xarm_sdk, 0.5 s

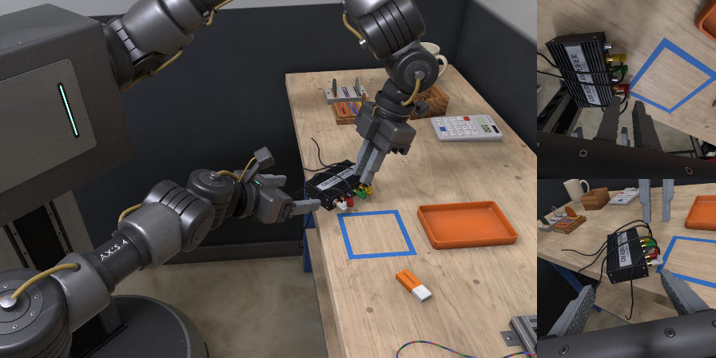R 418 324 57, 15 89 -42, 99 -17 0, 85. L 501 420 86, -15 -29 -95, 88 -47 0, 17. Camera 835 -200 602, -54 58 -61, 75 66 -3
right.set_servo_cartesian([418.4, 323.9, 57.3, -179.8, -65.1, 80.2])
right.set_gripper_position(657)
left.set_servo_cartesian([501.1, 419.9, 86.5, 179.9, 19.0, 61.9])
left.set_gripper_position(134)

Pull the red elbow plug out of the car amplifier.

right.set_servo_cartesian([425.4, 368.0, 36.7, -179.8, -65.0, 80.2])
left.set_servo_cartesian([501.1, 420.4, 86.3, 179.9, 19.0, 61.9])
